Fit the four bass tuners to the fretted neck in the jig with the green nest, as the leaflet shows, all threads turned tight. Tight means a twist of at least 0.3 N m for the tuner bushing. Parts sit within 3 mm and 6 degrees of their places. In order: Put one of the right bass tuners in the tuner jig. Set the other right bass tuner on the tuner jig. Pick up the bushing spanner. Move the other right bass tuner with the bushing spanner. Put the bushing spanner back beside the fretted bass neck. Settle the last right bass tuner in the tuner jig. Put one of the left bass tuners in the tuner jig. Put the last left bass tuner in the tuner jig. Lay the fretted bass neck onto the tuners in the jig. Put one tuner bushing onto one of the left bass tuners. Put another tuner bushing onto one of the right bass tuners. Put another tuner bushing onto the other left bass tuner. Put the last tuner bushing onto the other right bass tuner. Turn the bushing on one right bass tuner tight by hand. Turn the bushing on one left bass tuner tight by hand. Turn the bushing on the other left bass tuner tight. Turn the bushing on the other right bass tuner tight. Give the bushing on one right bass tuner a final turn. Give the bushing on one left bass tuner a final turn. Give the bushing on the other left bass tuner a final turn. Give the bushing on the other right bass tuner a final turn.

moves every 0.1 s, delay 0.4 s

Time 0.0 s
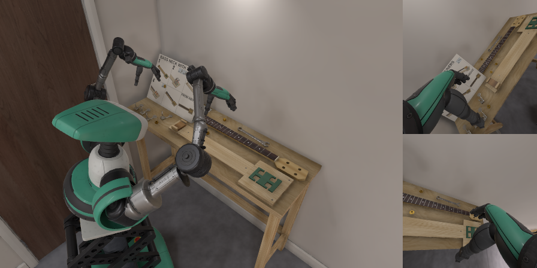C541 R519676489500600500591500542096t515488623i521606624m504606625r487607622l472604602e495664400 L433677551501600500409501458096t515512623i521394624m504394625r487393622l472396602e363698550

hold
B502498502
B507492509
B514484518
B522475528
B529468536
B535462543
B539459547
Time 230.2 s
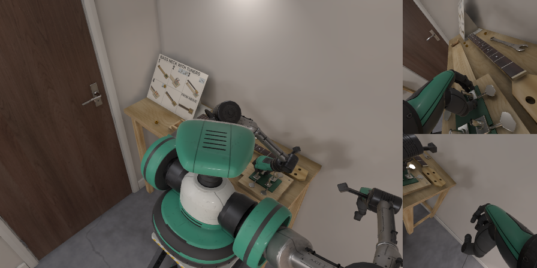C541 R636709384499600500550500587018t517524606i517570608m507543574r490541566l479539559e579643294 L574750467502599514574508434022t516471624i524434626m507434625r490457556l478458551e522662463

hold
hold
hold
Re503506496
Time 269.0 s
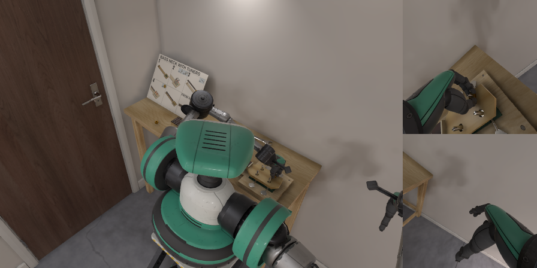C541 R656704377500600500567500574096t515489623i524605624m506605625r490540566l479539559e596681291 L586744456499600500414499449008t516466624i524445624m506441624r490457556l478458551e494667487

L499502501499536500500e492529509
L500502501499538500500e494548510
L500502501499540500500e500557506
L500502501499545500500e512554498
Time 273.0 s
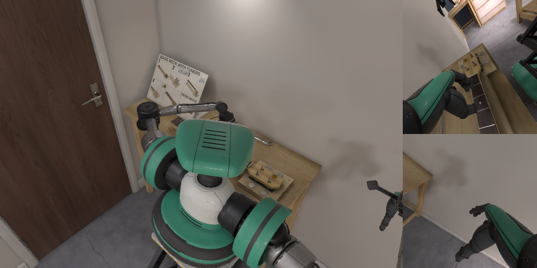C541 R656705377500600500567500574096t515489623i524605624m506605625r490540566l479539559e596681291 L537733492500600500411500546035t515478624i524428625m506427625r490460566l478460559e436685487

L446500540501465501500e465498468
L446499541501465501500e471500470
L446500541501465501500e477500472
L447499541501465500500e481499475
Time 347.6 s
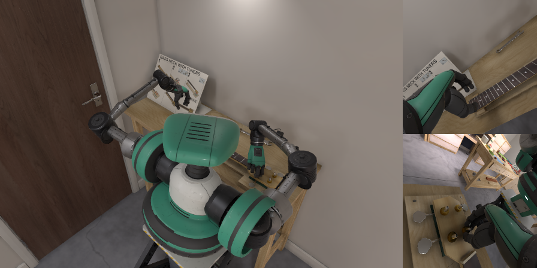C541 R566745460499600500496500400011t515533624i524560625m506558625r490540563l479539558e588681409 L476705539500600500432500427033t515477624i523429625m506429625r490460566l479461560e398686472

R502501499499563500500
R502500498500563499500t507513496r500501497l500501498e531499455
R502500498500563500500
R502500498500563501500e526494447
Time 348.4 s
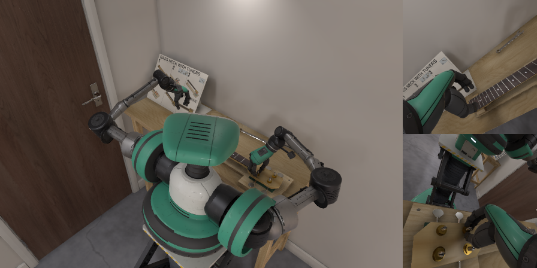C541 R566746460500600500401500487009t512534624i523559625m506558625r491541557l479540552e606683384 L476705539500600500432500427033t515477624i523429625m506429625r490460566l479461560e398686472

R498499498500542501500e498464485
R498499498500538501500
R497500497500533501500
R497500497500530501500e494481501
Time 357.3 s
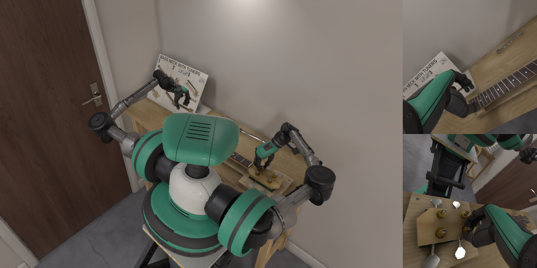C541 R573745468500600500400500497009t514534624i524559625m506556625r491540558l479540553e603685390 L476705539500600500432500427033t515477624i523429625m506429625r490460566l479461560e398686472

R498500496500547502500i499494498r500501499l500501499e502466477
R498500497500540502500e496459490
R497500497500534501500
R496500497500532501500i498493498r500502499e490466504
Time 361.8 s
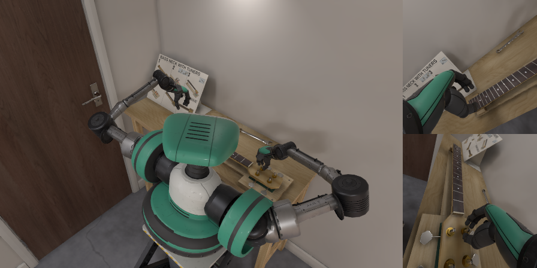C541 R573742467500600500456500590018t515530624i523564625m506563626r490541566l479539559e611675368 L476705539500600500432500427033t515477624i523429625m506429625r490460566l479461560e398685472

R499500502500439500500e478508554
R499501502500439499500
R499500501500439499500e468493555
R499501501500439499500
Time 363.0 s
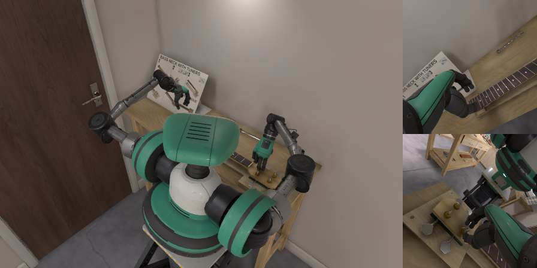C541 R573743468498600501469500405017t515530624i523564625m506562625r490541566l479539559e585684412 L476705539500600500432500427033t515477624i523429625m506429625r490460566l479461560e398685472

hold
Ri501500500
hold
Rt500505500i501496500m500495500
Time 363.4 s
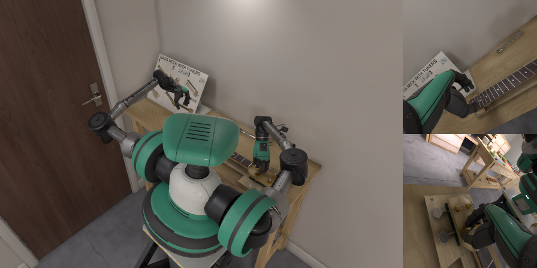C541 R573745467499600500496500400018t515530624i523563625m506563626r490541566l479539559e583683413 L476705539500600500432500427033t515477624i523429625m506429625r490460566l479461560e398685472

Ri500496500
Rt500505500i500496500m500494500
Rt500501499i500495500m500494499
Ri499500500m500494500
Rt501505499i499499500m500498499
Rt501511498i499498499m500498499r500500498l500500499
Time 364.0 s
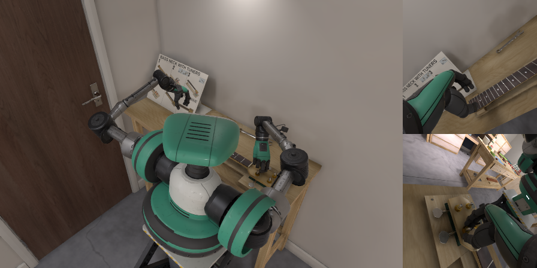C541 R573745467499600500496500400013t515531625i524560625m506559626r490541566l479539559e583682413 L476705539500600500432500427033t515477624i523429625m506429625r490460566l479461560e398685472

Rt502517496i499494498m500496497r500500497l500500497
R501501501500509499500t502518495i499493498m500494497l501500497
R501501500500531499500r500500497
R502501499500551500500i499492497m499492496r500500497l501501498e515509488
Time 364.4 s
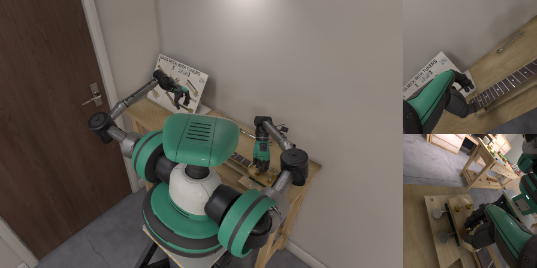C541 R573745467499600500496500400012t515531625i524560626m506556626r490541566l479539559e583683413 L476705539500600500432500427033t515477624i523429625m506429625r490460566l479461560e398685472

R503501499500561500500l500500498
R503501499500563500500r500500497l500500498e532505470
R502501499499564500500i498494498r500500497l500500498
R502501499499564500500e538500452
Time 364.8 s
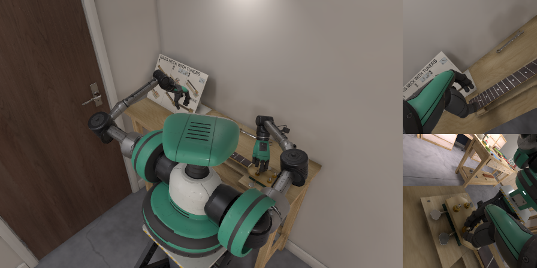C541 R572745467500600500471500404009t514533625i524559626m507557626r490541563l479539556e586685411 L476705539500600500432500427033t515477624i523429625m506429625r490460566l479461560e398685472

R502501498500564501500t505516495r500501497l500501498
R502500498500563501500e531493444
R502500497500563501500
R501500497500560501500t506515495r499501499l500501499e518481450
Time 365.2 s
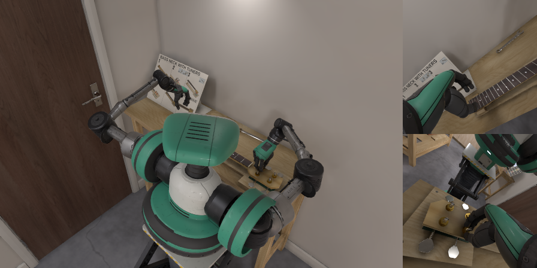C541 R573745468500600500409500459009t512533624i524558625m506557625r491540559l479540554e599686397 L476705539500600500432500427033t515477624i523429625m506429625r490460566l479461560e398685472

R500500497500554501500
R499500498500548501500e503466477
R498499498500543501500i499491497r500501499l500501499
R498499498500538501500
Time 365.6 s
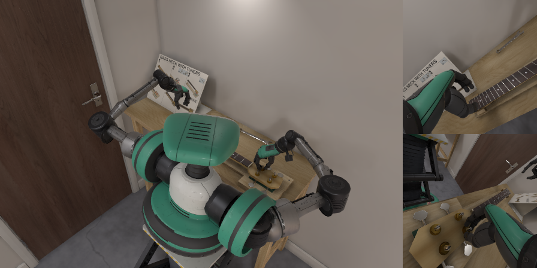C541 R573746467500600500410500543009t513534624i523559625m506557626r491541557l479540552e609682377 L476705539500600500432500427033t515477624i523429625m506429625r490460566l479461560e398685472

R497500498500534501500
R497500497500532501500e495481501
R496501497499535500500e503508500
R497501498499540500500e506528502
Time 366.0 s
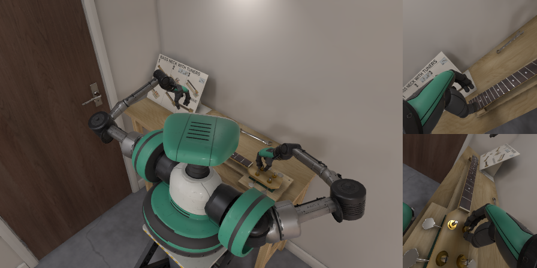C541 R574746467500600500459500591009t514534624i524559626m506557626r490543556l478542551e609668370 L476705539500600500432500427033t515477624i523429625m506429625r490460566l479461560e398685472

R497500498500546501500
R497500498500552501500
R496501499499558501500e487502541
R496501500499562500500e481501550
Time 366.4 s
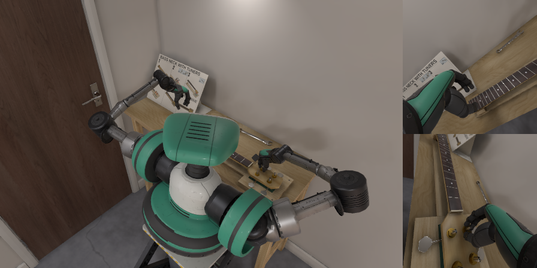C541 R574746467500600499499501600009t514534624i524559625m506558625r490543556l478542551e609669371 L476705539500600500432500427033t515477624i523429625m506429625r490460566l479461560e398686472

R496501500499563500500e475504554
R497501501499562500500e471504552
R497501501499562501500
R498501501499563500500e471515541
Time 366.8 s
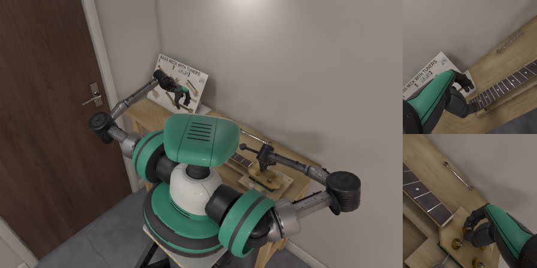C541 R574746467499600500566501575009t514534624i524560626m506558626r490543556l478542551e605672384 L476705539500600500432500427033t515477624i523429625m506429625r490460566l479461560e398685472

R498502501499563500500e472512534
R499502501499563500500e470501531
R499502501499560501500e470490526
R499502501500541500500e478489517
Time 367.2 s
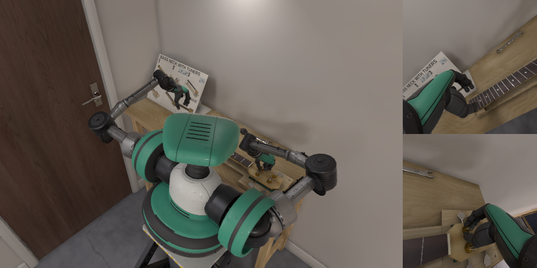C541 R573745467499600500600501498009t514534624i524559625m506558626r490543556l478542551e594675402 L476705539500600500432500427033t515477624i523429625m506429625r490460566l479461560e398685472

R499502501500518500500
hold
hold
R500502501501501500500
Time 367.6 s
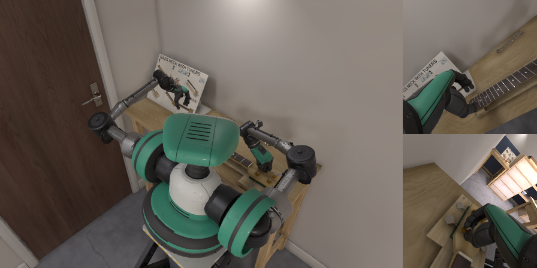C541 R573745467500600499564500423009t513534624i524559625m506558626r490543556l478542551e583673412 L476705539500600500432500427033t515477624i523429625m506429625r490460566l479461560e398685472

hold
hold
R500500501t503508498i499496499m500495498
R499498501500496500500t500501500i500499500m500499500
R499492500501476500500t500499500i500501500m500501500
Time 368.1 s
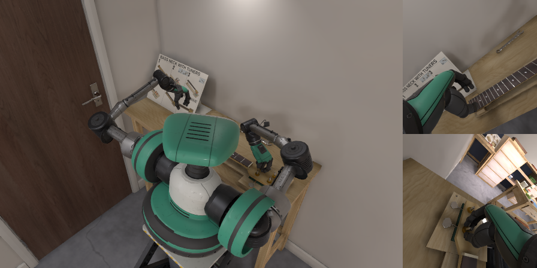C541 R573745467500600500561500420009t514534624i524559625m506557626r490543556l478542551e583673412 L476705539500600500432500427033t515477624i523429625m506429625r490460566l479461560e398685472

R500487500501454500500t500498500i500501500m500502500e511473484
R500488499502441500500t500497500i500501499m500502499
R499495498501439499500t500497500i500503500m500505500r500500501l500500501
R500499498501439499500t501498500r500500503l500498504e523481467
R500499499501439500500i499502500m500503500r500499504l500499503
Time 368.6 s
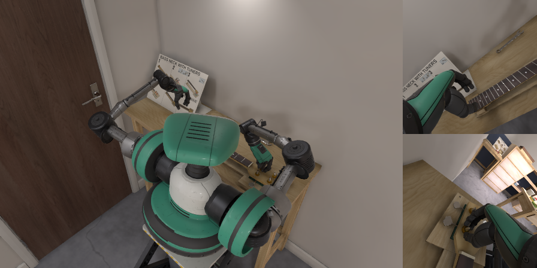C541 R573742468499600500588500452012t514533624i525560625m506559626r490543556l478542551e585668409 L476705539500600500432500427033t515477624i523429625m506429625r490460566l479461560e398685472

R500499499501438500500t501500500r500498507l500499504e526487456
R500499499501438500500r500499504
R501499499501438500500r500501504l501498504e525498450
R501499499501440500500r500500502
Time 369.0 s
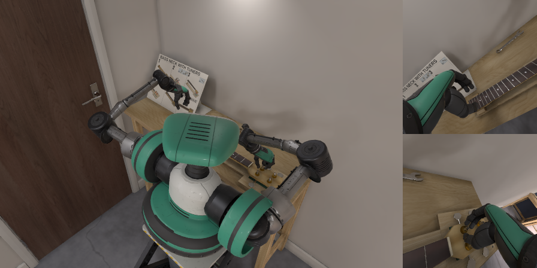C541 R573742467500600500597500524018t514530624i524563625m506563626r490542559l478541553e594660397 L476705539500600500432500427033t515477624i523429625m506429625r490460566l479461560e398685472

R502499499502448500500r500500502l501499503
R502500499501456500500e506497476
R502500500501461501500r500499501
R502499502501464501500r500499501l500500501
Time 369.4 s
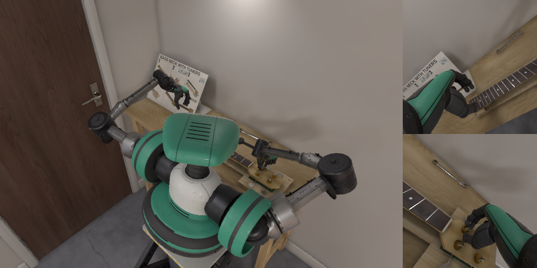C541 R572742467500600499545501589018t514530624i524563625m506563626r490542564l478539557e604659378 L476705539500600500432500427033t515477624i523429625m506429625r490460566l479461560e398685472

R503498502501467501500e509518490
R503499502501468500500e513538491 Le500499500
R503500500501467500500e514551493
R503501500500461500500e510559500
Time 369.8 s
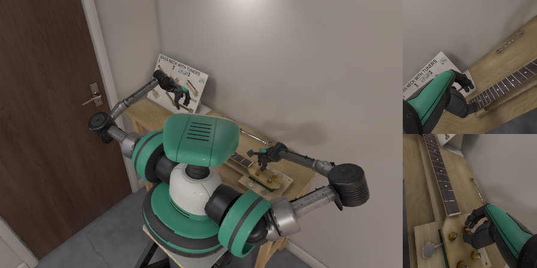C541 R572742466500600499488501599018t514530624i524563625m506563626r490541565l479539559e606658371 L476705539500600500432500427033t515477624i523429625m506429625r490460566l479461560e398686472

R503500500500455500500e503552511
R501502500500449500500
R500501501500443500500
R500500502500439499500e481512551
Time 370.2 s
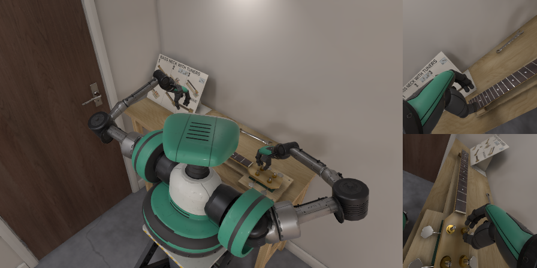C541 R573742467500600500437500578018t515530624i524563625m506563626r490540566l478539560e611676369 L476705539500600500432500427033t515477624i523429625m506429625r490460566l479461560e398685472

R499500502500438499500
R499500502500438499500e469497557
R498501501500437499500e464493556
R499500501500437498500
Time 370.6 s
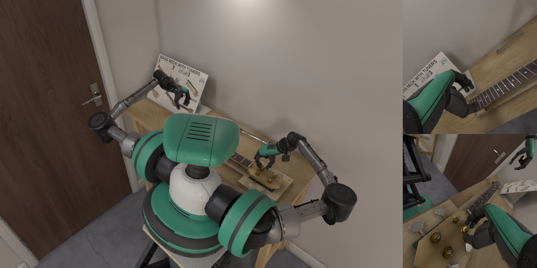C541 R574742467500600500401500510018t515530624i524563625m506563626r490540566l478539560e607688383 L476705539500600500432500427033t515477624i523429625m506429625r490460566l479461560e398685472

R499500501500437498500e463492541
R499502500500438498500
R500506501500438497500e473485524
R500508500500450497500e482485515
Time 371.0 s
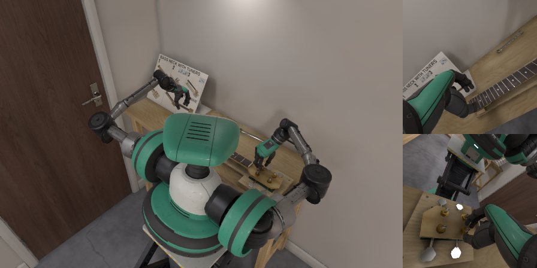C541 R573742467498600501421499439018t515530624i524563625m506563626r490540566l478539560e594687403 L476705539500600500432500427033t515477624i523429625m506429625r490460566l479461560e398685472

R501508500500473497500
R501506500
R501504500500499499500
R501502500
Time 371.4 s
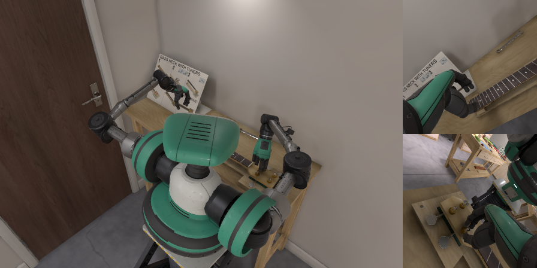C541 R573744467498600500494500400018t515530624i524563625m506563625r490540566l478539560e584683413 L476705539500600500432500427033t515477624i523429625m506429625r490460566l479461560e398685472

hold
Rt501500500
Rt501503500i500498500m500497500
Rt500505500i500496500m500495500
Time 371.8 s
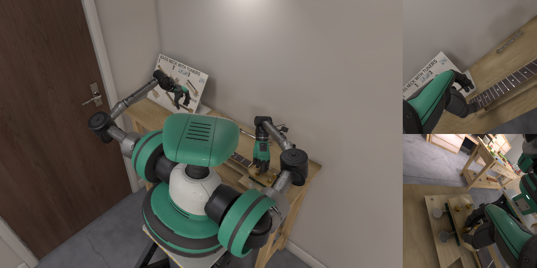C541 R573745467499600500496500400018t515530624i524563625m506563625r490540566l478539560e583683413 L476705539500600500432500427033t515477624i523429625m506429625r490460566l479461560e398685472

Rm500495500
Rt500506500i500495500m500494500
Rt501507500i500501500m500499500
Rt501504499i500499500m500498499
R501502500t501508497i499497499m500497498
Rt501513495i499493498m500493497r500500497l501500497
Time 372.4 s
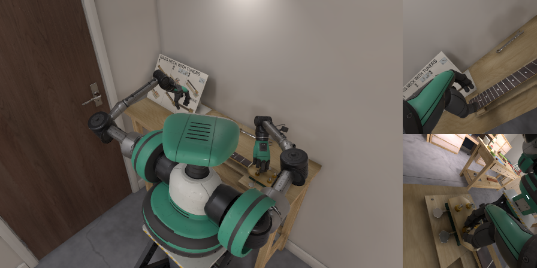C541 R573745468499600500496500400014t515531625i524561625m506559626r490540566l478539560e583683413 L476705539500600500432500427033t515477624i523429625m506429625r490460566l479461560e398685472

R501502500499504499500t502516494i498491497m499492496
R501502500500524499500r500500497
R501502500500546500500r500500497l501500497e512508490
R502501499500560500500t503515496i499493498r500500497
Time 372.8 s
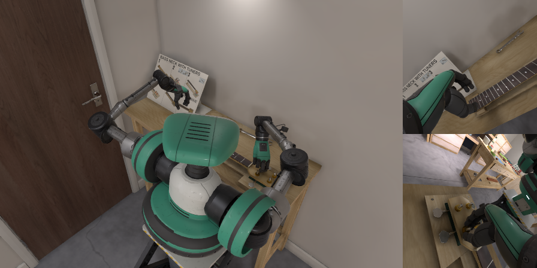C541 R573745467499600500496500400012t515533625i524561626m506559626r490540565l479539559e583683413 L476705539500600500432500427033t515477624i523429625m506429625r490460566l479461560e398685472

R501501499499563500500
R501501499499564500500r500500497l500500498e536504462
R501501499500563500500
R502501498500563500500t508514496m500492496r500501497l500501498e537497447
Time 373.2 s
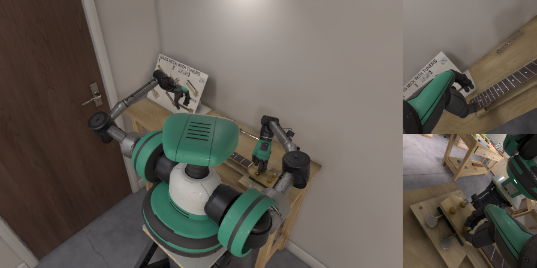C541 R573745467499600500439500421009t512534624i524559625m506558625r490540561l479539555e587685410 L476705539500600500432500427033t515477624i523429625m506429625r490460566l479461560e398685472

R502500498500564501500
R501500498500564501500e527490444
R501500498500562501500t508514496r499501499l500501499
R500500498500556501500e513479458
